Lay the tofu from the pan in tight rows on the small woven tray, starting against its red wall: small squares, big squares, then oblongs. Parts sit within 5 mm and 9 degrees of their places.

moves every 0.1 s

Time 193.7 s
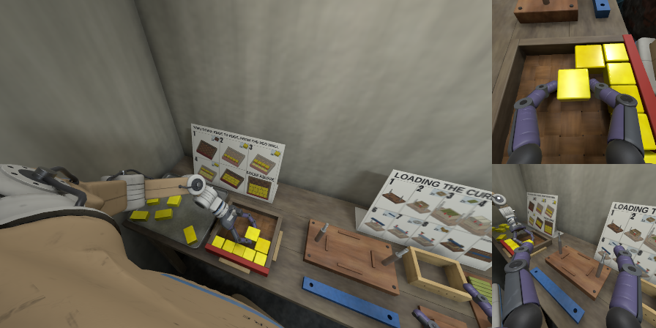C545 R606619262469514594595501531126t500426646i500574647e588602158 L506675323570566474465500406045t500530646i500468646e424593312 E533545

L499498500497500502500t500501500i500499500
L500496500492500504500t500503500i500497500
L501494500488500507500t500504500i500496500
L501493501486500509500
L500492500485500509500t500503500
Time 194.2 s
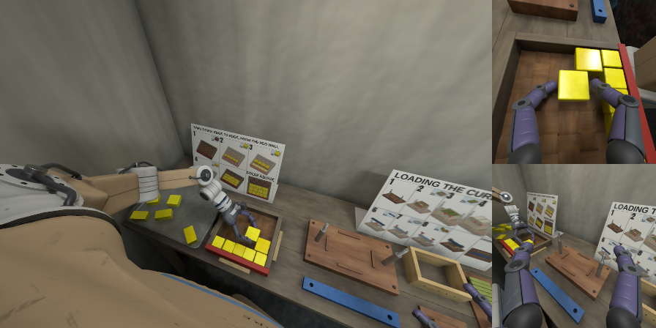C545 R606619262469514594595501531126t500426646i500574647e588602158 L506673323564567462467479408054t500535646i500464647e432591317 E533545

L498493495488500507500
L496494491492500505500
L494496488496501503500
L493498486498501501500
L495498488
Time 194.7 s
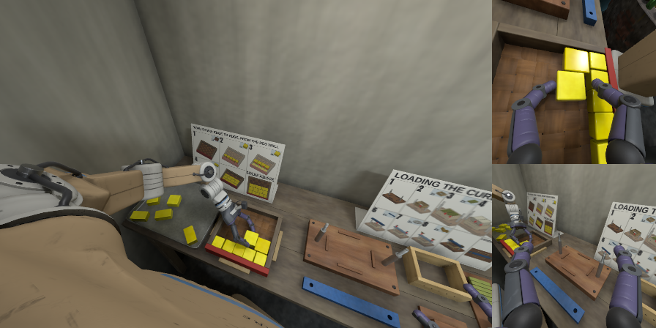C545 R606619261469514594595501531126t500426646i500574647e588602158 L504671318559566454468467411057t500537646i500463647e435590319 E533545

L496498490
L497499494
L498499496
Li500501500
hold
hold
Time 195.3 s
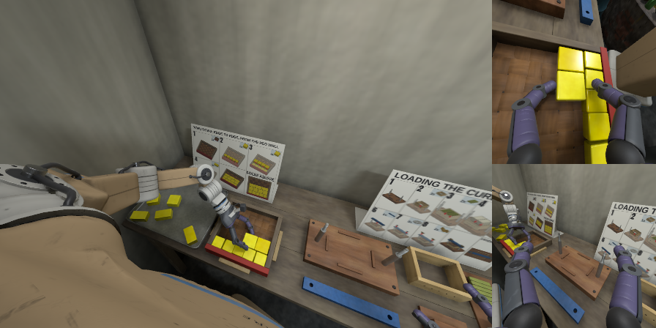C545 R606619262469514594595501531126t500426646i500574647e588602158 L503671316559566454468467411056t500537646i500463647e432591317 E533545

L496490504t500507500i500493500
L489483510500499500500
L474484517501495500500e473487503
L462490519502490499500i500498500
L460494517502486498500
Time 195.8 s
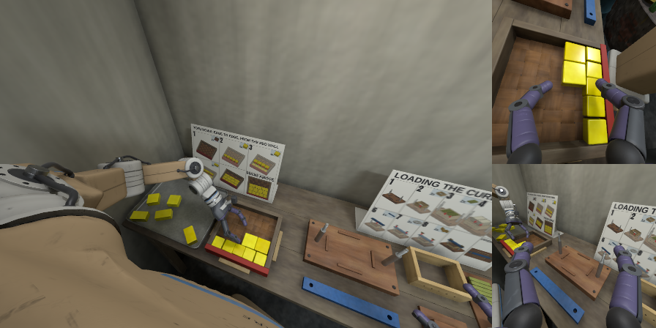C545 R606619261469514594595501531126t500426646i500574647e588602158 L493666322562567459474468409069t500543646i500457647e421587317 E533545

L464496514503483498500
L470496512503481499500
L474495511504480499500
L476495510504481499500
L475496510504481499500
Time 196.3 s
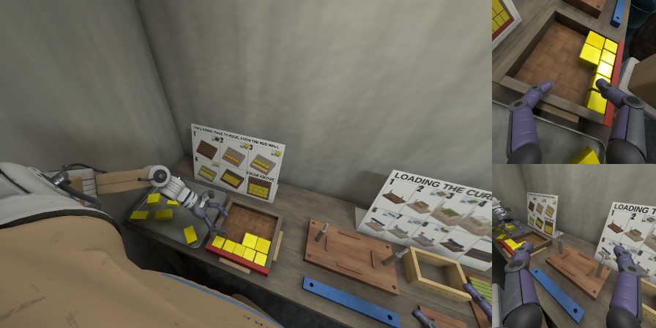C545 R606619262469514594595501531126t500426646i500574647e589602158 L478664330572568486505474404070t500543646i500457647e399583306 E533545

L475496510504480499500
L475496510504480499500
L475497509504481500500
L476498509504481500500
L477498509504481501500e485490483
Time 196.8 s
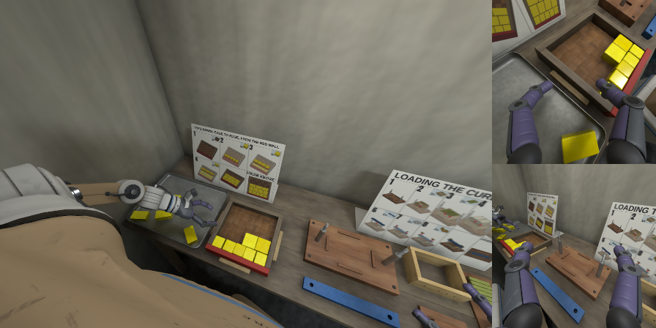C545 R606619262469514594595501531126t500426646i500574647e589602159 L466663337572568515538480410070t500543646i500457647e387577295 E533545

L476498509504480501500e487492484
L476499510503480501500
L476500510503480501500
L477501510504481502500
L477501509504481502500
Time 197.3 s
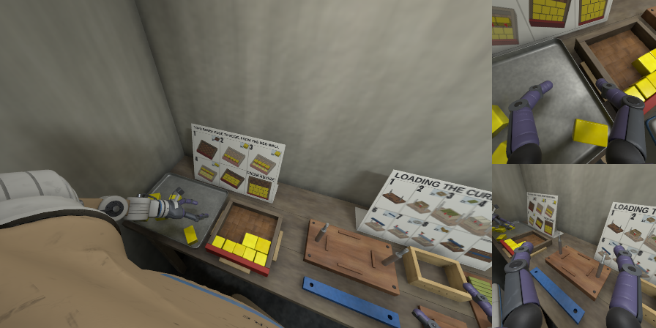C545 R606619262469514594595501531126t500426646i500574647e589602159 L453663343560568543568486428070t500543646i500457647e382575286 E533545

L477501510503481502500
L477502510503480503500
L478502510503480503500
L478502510503481503500
L477502510502481503500
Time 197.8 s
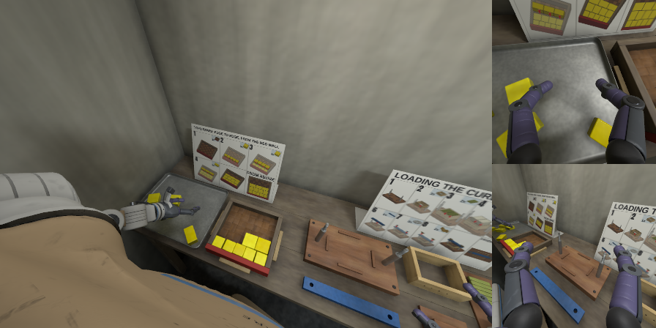C545 R606619262469514594595501531126t500426646i500574647e589602159 L440665349538568563589493454070t500543646i500457647e382579277 E533545

L477502511502480503500
L475502512502480503500e508513490
L472503514502481504500
L469503516501484503500
L467505518501487503500
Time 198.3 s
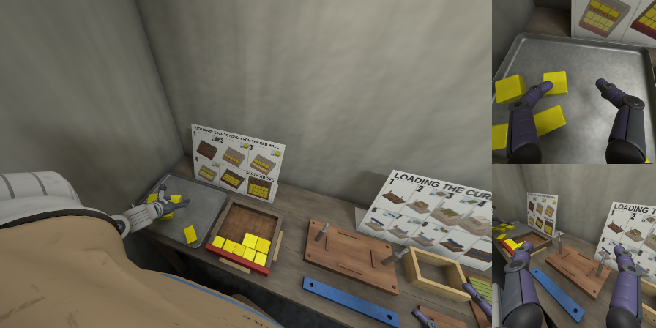C545 R606619262469514594595501531126t500426646i500574647e589602159 L425667357511567573599498486070t500543646i500457647e386585273 E533545

L475510516501493502500
L486513511500497501500
L495509505
L499502501
hold
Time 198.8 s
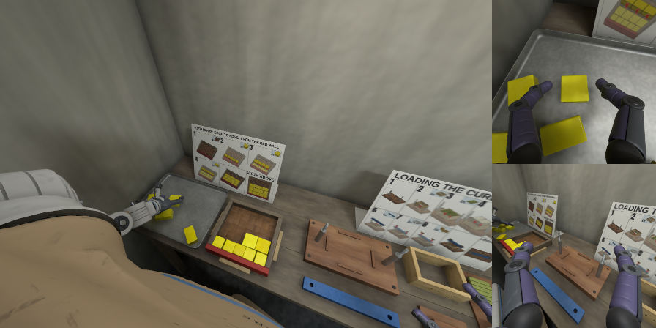C545 R606619262469514594595501531126t500426646i500574647e589602159 L418672362505567574600500493070t500543646i500457647e389588274 E533545

hold
hold
L500507499t500495500i500505500
L501515499
L501514499t500495500i500505500
L500508499t500495500i500505500
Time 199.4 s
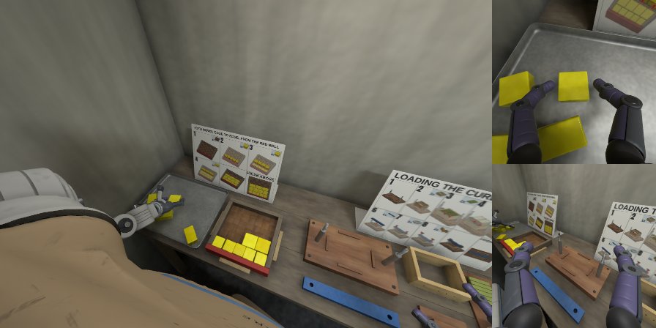C545 R606619262469514594595501531126t500426646i500574647e589602159 L418676362505567574600500493061t500539646i500461647e392592274 E533545

L500504499t500495500i500505500
L500501500t500495500i500505500
Lt500495500i500505500
L499499499t500495500i500506500
Lt500494500i500502500
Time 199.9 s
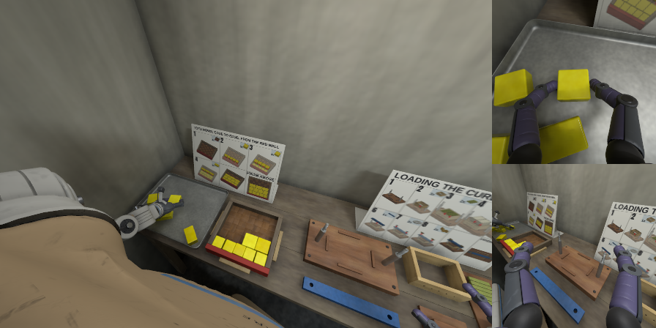C545 R606619262469514594595501531126t500426646i500574647e589602159 L418678362505567574600500493048t500532646i500467647e393593274 E533545

Lt500497499i500504499
L499497499t500494498i500509497
L500487499t500492497i500515496e491491502
L502475499t500491498e485483502
L511468494501504500500i500514497e482479501
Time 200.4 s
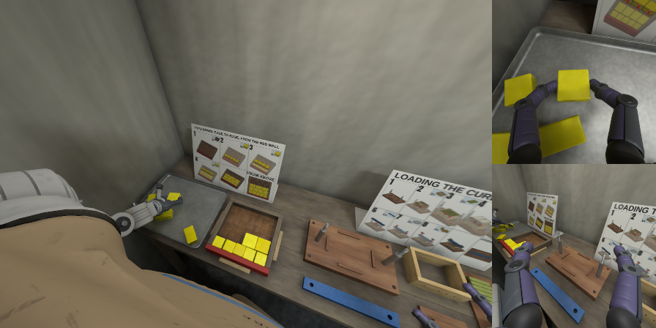C545 R606619262469514594595501531126t500426646i500574647e589602159 L419671362506567574600500492045t500530646i500469646e389589275 E533545

L521467489501509500500t500491498
L527477487500514500500
L527488487500518500500
L524494488500520499500
L521496489500520499500
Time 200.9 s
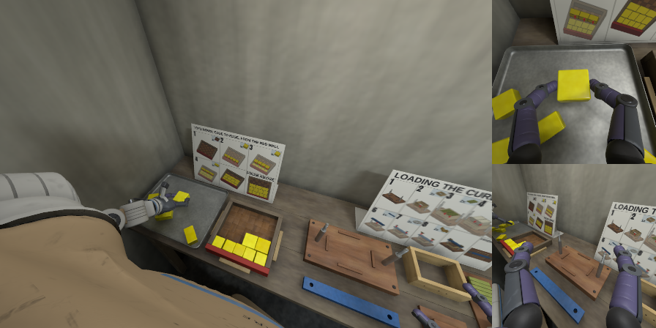C545 R606619262469514594595501531126t500426646i500574647e589602159 L432663356526567569593500464045t500530646i500469646e383580277 E533545

L520496490500520499500
L520496491500520500500
L519496491500520500500
L520496491500520500500
L520496490500520500500
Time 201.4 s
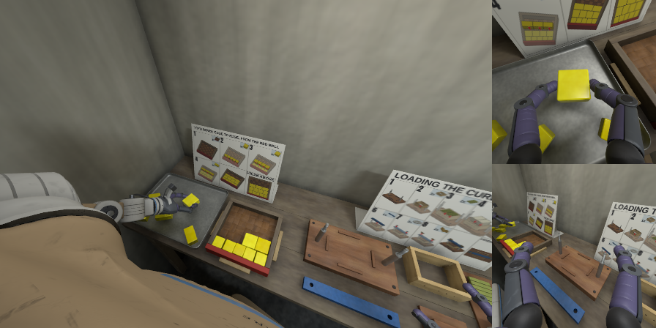C545 R606619262469514594595501531126t500426646i500574647e589602159 L443662351549567556575501434045t500530646i500469646e381575283 E533545

L520496490500519500500
L520497490499520499500
L520497491499520499500
L521497491500520500500
L521498491500520500500
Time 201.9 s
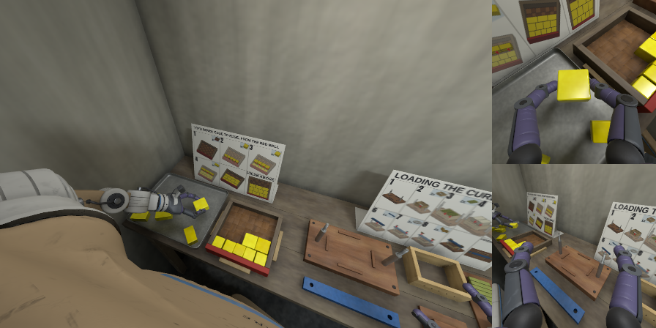C545 R606619262469514594595501531126t500426646i500574647e589602159 L455661346565567535547500412045t500530646i500469646e383573291 E533545

L521498490500520500500
L520499491500519500500
L521499491500520500500
L521500491499520500500
L521500490499520500500
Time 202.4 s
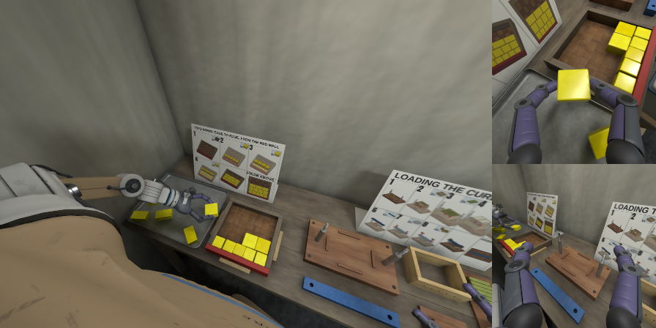C545 R606619262469514594595501531126t500426646i500574647e589602159 L466662341574567509513500401045t500530646i500469646e389576299 E533545

L521500490500520500500
L521500491500519500500
L523500490500520500500
L525500489500520501500
L529501487500519501500
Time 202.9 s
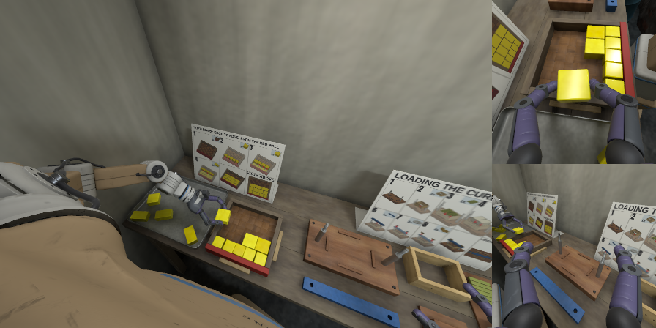C545 R606619262469514594595501531126t500426646i500574647e589602158 L479663335572567483477500403045t500530646i500469646e401581309 E533545

L535507484500515501500
L538513482500510500500
L529521485500505500500
L515525491
L507520493500500501500
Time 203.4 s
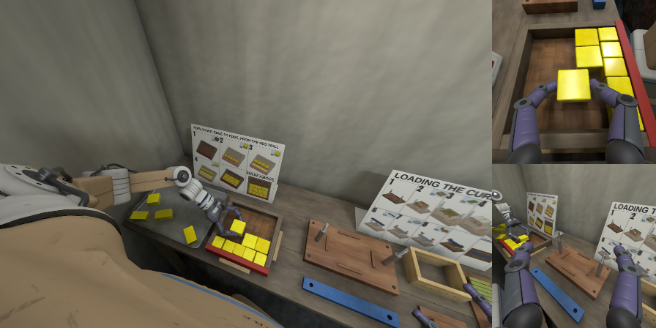C545 R606619262469514594595501531126t500426646i500574647e588602158 L492673328570567474465500406045t500530646i500469646e416589313 E533545

L506512494
L503504496
L501501498500500500500
hold
hold
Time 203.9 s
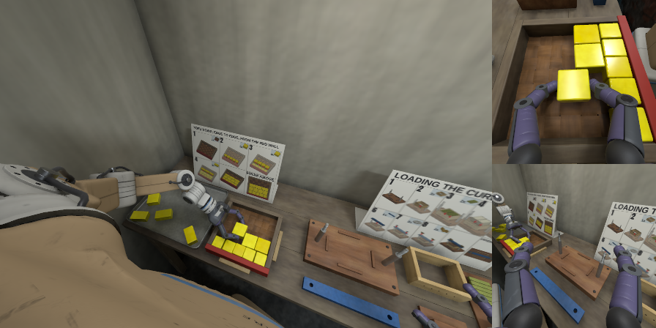C545 R606619262469514594595501531126t500426646i500574647e588602158 L494675327569567474465500406045t500530646i500469646e419591312 E533545

L499498499499500501500t500493498i500510498
L499497499497500502500t500498500i500504500
L500495500492500504500t500501500i500499500
L501493501488500507500t500503500i500497500
L500493501486500509500t500504500i500496500
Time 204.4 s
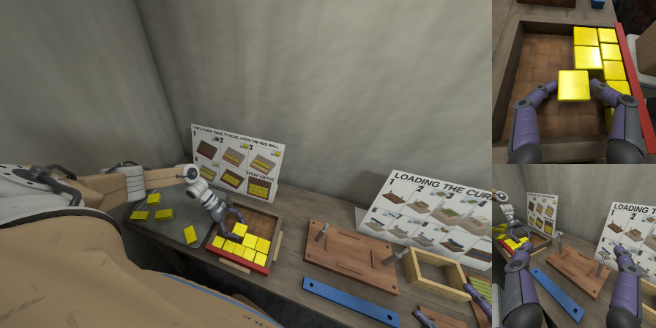C545 R606619262469514594595501531126t500426646i500574647e588602158 L494674327564568465466485407051t500533646i500466647e424590316 E533545

L500492500485500509500
L499492496488500507500t500503500i500499500
L497493492492500505500
L495497487t500501500
L495498486
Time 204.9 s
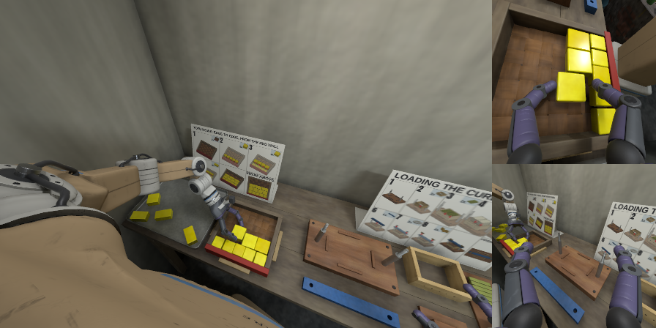C545 R606619261469514594595501531126t500426646i500574647e588602158 L492671324558567455468468411056t500536646i500464647e432588320 E533545

L495499488
L496498491
L497498494
L498499496
hold
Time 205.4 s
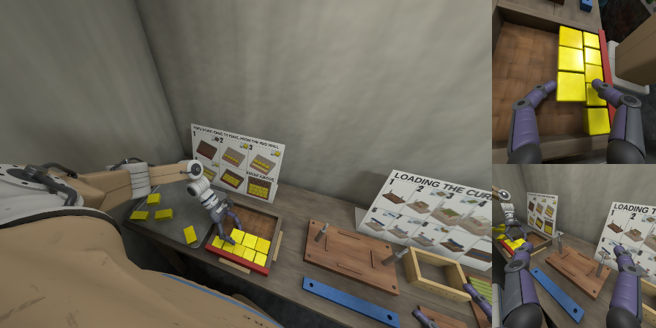C545 R606619262469514594595501531126t500426646i500574647e588602158 L491671321558568455468468411056t500537646i500464647e427589318 E533545

hold
hold
L496490503t500501500i500498500
L489483509
L474484515500496500500t500501500
L461490517501491500500t500501500
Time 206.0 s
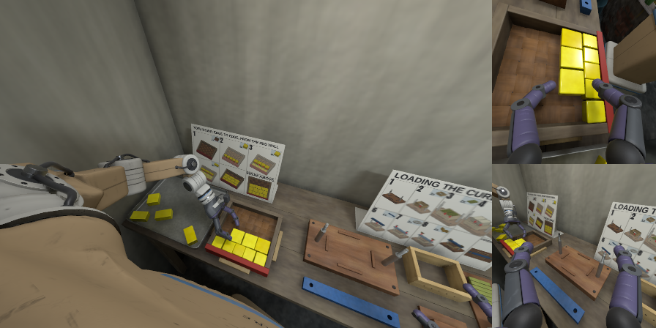C545 R606619262469514594595501531126t500426646i500574647e588602158 L486667324559568456470468410058t500537646i500463647e422586319 E533545

L457494515502486499500
L462495512503483499500e454489481
L468495510503481499500
L474495509503481499500
L475496509503480500500
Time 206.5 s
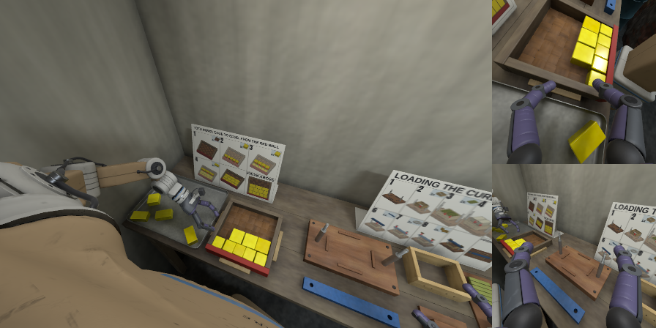C545 R606619262469514594595501531126t500426646i500574647e589602158 L469665331568569476495472404059t500538646i500462647e400581308 E533545

L476496508503481500500
L475496507503480500500
L475496507504480500500
L476496508504481501500
L476496508503481501500
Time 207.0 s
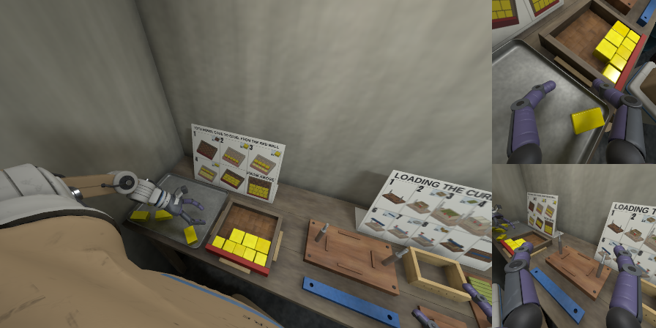C545 R606619262469514594595501531126t500426646i500574647e589602159 L455663337571571507531478408059t500538646i500462647e387574296 E533545

L476497507503481501500
L476498507503481501500
L476498507503480501500
L477499508503480502500
L477499508503481502500
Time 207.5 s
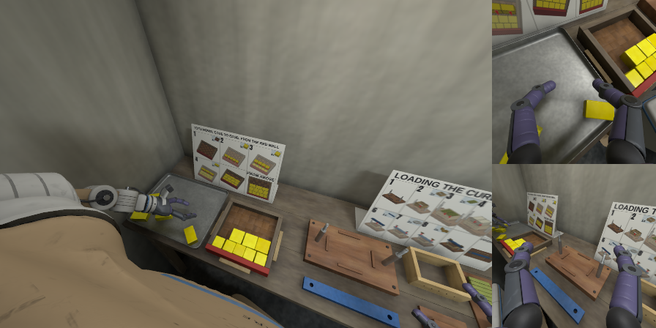C545 R606619262469514594595501531126t500426646i500574647e589602159 L442663343561571533562483423059t500538646i500462647e380571285 E533545

L477500508503481502500e495501481
L477500508502481503500
L478501508502481503500
L478501508502481503500
L478501508502481503500
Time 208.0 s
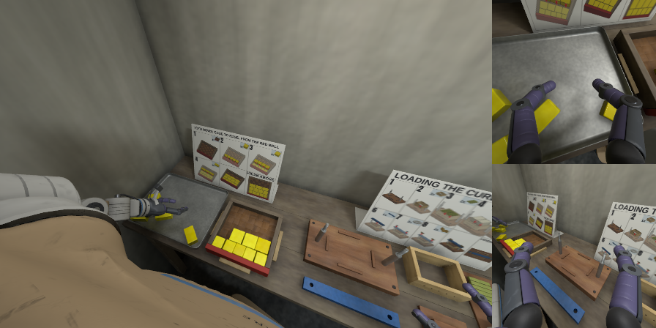C545 R606619262469514594595501531126t500426646i500574647e589602159 L430663348543572554585488448059t500538646i500462647e379573276 E533545

L477501509502480503500
L478502509501481503500
L478501509501481503500
L478501510501481503500
L477502509501481504500e511519486
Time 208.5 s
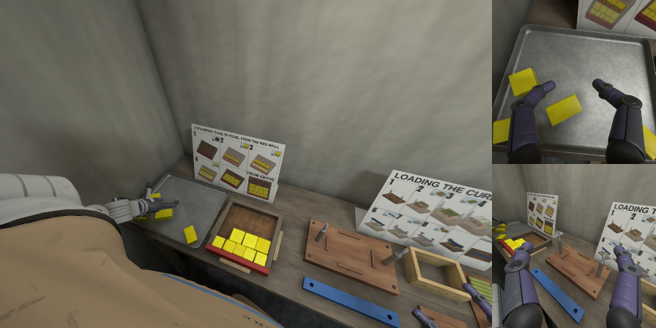C545 R606619262469514594595501531126t500426646i500574647e589602159 L417665354518573566598493481059t500538646i500462647e381579269 E533545

L477502510500481504500e515524484
L474502511500481503500e516524488
L471502513500481503500e517522493
L466503515500484503500e516518499
L465505516500488503500e514515504
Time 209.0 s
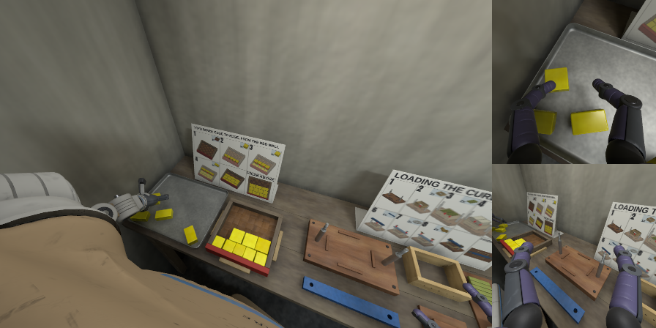C545 R606619262469514594595501531126t500426646i500574647e589602159 L401667361492573568599499513059t500538646i500462647e389590265 E533545

L474509513500493501500e513514507
L485513510e512512508
L494509505
L498502501500500501500
hold
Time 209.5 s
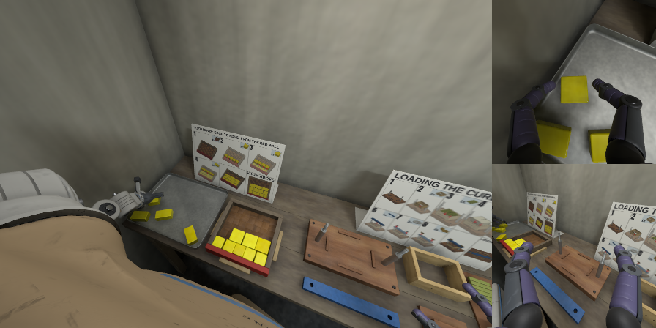C545 R606619262469514594595501531126t500426646i500574647e589602159 L393671365487573567598500519059t500538646i500462647e394594267 E533545

hold
hold
hold
L501499499
hold
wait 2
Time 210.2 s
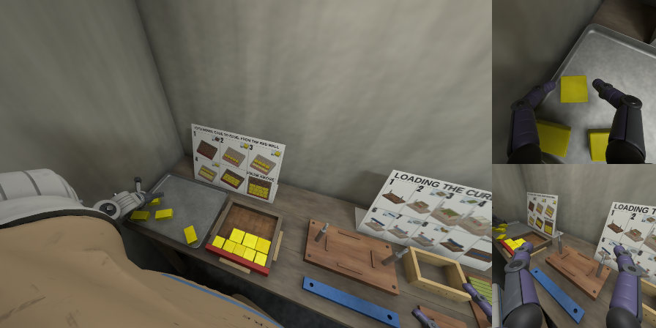C545 R606619262469514594595501531126t500426646i500574647e589602159 L394671365487573567598500519059t500538646i500462647e394594267 E533545

L500506499
L500513499
L500514499
L500511499
L500506499
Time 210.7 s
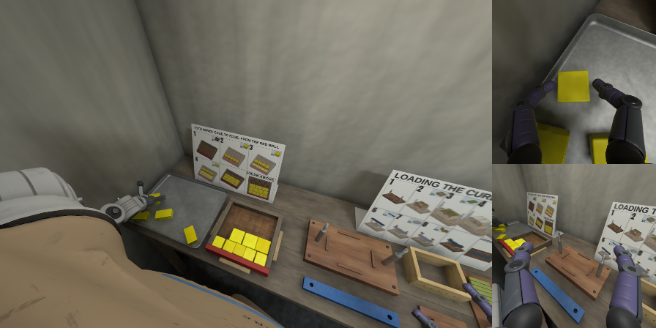C545 R606619262469514594595501531126t500426646i500574647e589602159 L394677365487573567598500519059t500538646i500462647e396597269 E533545

hold
L500499499
hold
Lt500495500i500505500
hold
Lt500495500i500505500
Lt500495500i500505500
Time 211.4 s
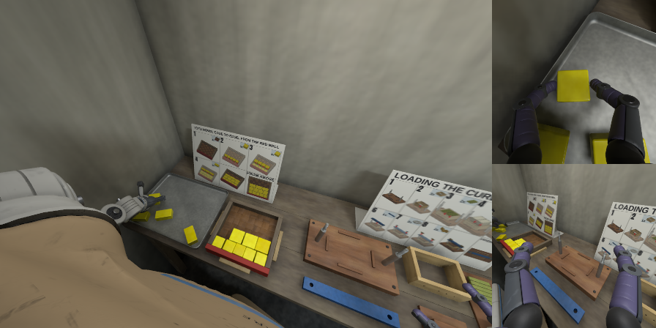C545 R606619262469514594595501531126t500426646i500574647e589602159 L394678365487573567598500519050t500533646i500466647e397597269 E533545

Lt500495500i500505500
Lt500499500i500501500
Lt500496499i500506499
Lt500493498i500512497
Lt500491498i500515497
Li500514497
Lt500491498i500514497
Lt500490498
hold
L500497499
L500487499
L501475499
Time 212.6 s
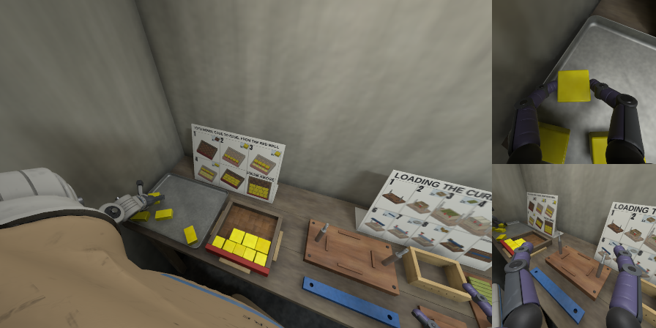C545 R606619262469514594595501531126t500426646i500574647e589602159 L394675365486573567598500520045t500531646i500469646e396596268 E533545

L512467496500504500500e484486489
L524467491500509500500e483484488
L531477489500514500500e486486490
L531488490500517499500e490489495
L529494490500519499500e491489499
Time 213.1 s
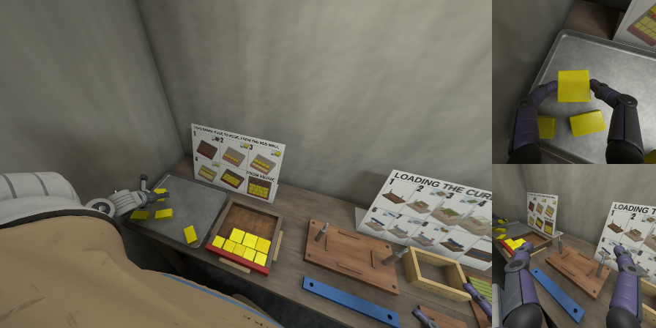C545 R606619262469514594595501531126t500426646i500574647e589602159 L407663361501573568600500499045t500531646i500469646e389590264 E533545

L525496491500520500500
L523496492500521500500
L522497492500521499500
L522496493500520499500
L522497492500520500500
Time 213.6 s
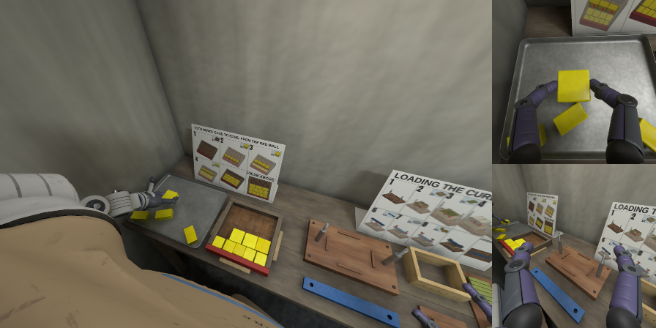C545 R606619262469514594595501531126t500426646i500574647e589602159 L420662357525573563593500463045t500530646i500469646e385584266 E533545

L522496493500520500500
L522496493500519500500
L523496493500520499500
L523496493500520499500e495489520
L521496493500520500500
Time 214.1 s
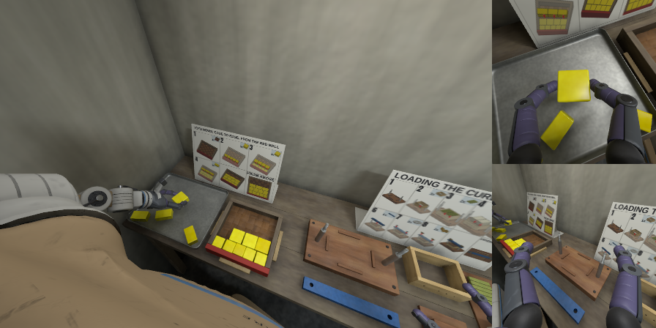C545 R606619262469514594595501531126t500426646i500574647e589602159 L432661353546573551574500433045t500531646i500469646e382579273 E533545

L522497493500520500500
L522497493500519500500
L523497493500520500500
L522498493499520500500
L523499494500520500500
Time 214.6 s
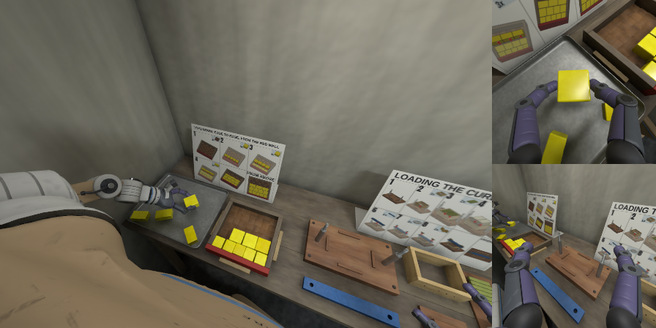C545 R606619262469514594595501531126t500426646i500574647e589602159 L445660350560574531546500411045t500530646i500469646e383577285 E533545

L523500494500520500500
L523500493500520500500
L522499493499519500500
L522499493500519500500
L523500493500520500500
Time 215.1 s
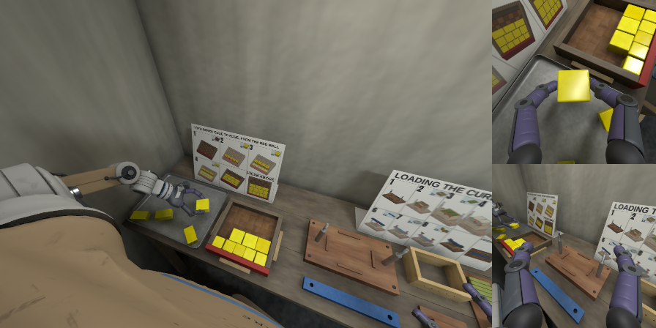C545 R606619262469514594595501531126t500426646i500574647e589602158 L457661346567573508512501401045t500530646i500469646e389578297 E533545

L524500493500520500500
L524500493500520500500
L526500492500520500500
L530501491499520500500
L535502490499519500500
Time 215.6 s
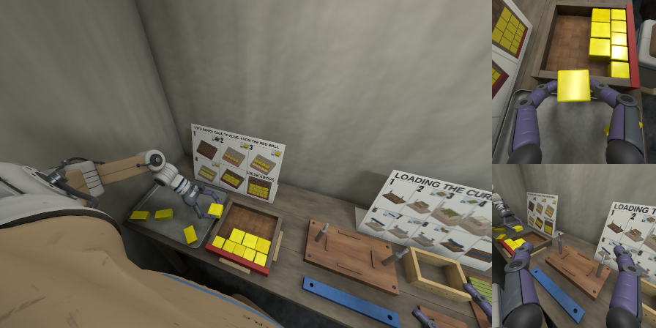C545 R606619262469514594595501531126t500426646i500574647e589602158 L471663341566573483476500403045t500530646i500469646e403582310 E533545

L541505488500514501500
L543509487501509501500
L530518489
L513524494500501500500
L500521499
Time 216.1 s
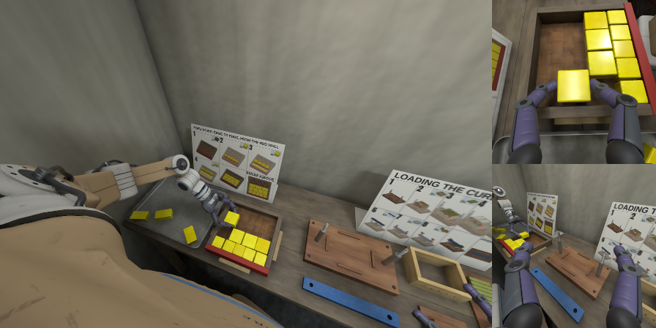C545 R606619262469514594595501531126t500426646i500574647e588602158 L485672337564573476465500406045t500530646i500469646e418588315 E533545

L495512501
L495504501
hold
L499499499
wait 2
L499499496
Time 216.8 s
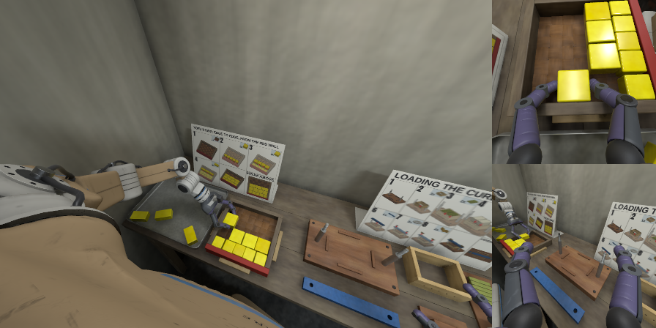C545 R606619262469514594595501531126t500426646i500574647e588602158 L484674337564573476465500406045t500530646i500469646e421589315 E533545

L498500493
L497499492
L497499492
L496499491
L496499492
